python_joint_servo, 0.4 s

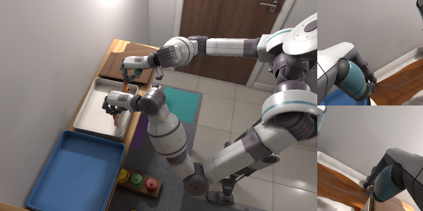R joints 72 16 -53 107 16 -97 57, 735 75 508, 35 4 -94, 94 0 35, 0, tips 20 44 154, 31 58 153, 5 57 152. L joints 48 26 -8 114 23 -93 19, 739 266 509, 35 -3 -93, -94 0 -35, 0, tips 22 -39 152, 30 -56 153, 6 -55 151. Torso joints 569. Base. Camera 420 898 1522, 10 -57 -82, -97 -23 4
right.servo_j([1.248, 0.277, -0.931, 1.865, 0.287, -1.687, 0.997])
right.gripper.move(0.000)
right.move_thumb(0.020, 0.044, 0.154)
right.move_index(0.031, 0.058, 0.153)
right.move_middle(0.005, 0.057, 0.152)
left.servo_j([0.841, 0.449, -0.146, 1.998, 0.406, -1.617, 0.327])
left.gripper.move(0.000)
left.move_thumb(0.022, -0.039, 0.152)
left.move_index(0.030, -0.056, 0.153)
left.move_middle(0.006, -0.055, 0.151)
torso.move(0.569)
base.move(0.000, 0.000, 0.000)

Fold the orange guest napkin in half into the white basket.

right.servo_j([1.246, 0.283, -0.945, 1.937, 0.274, -1.750, 1.027])
right.move_thumb(0.025, 0.078, 0.140)
right.move_index(0.028, 0.040, 0.145)
right.move_middle(0.007, 0.050, 0.149)
left.servo_j([0.814, 0.463, -0.127, 2.075, 0.416, -1.657, 0.343])
left.move_thumb(0.024, -0.065, 0.143)
left.move_index(0.028, -0.040, 0.145)
left.move_middle(0.007, -0.051, 0.149)
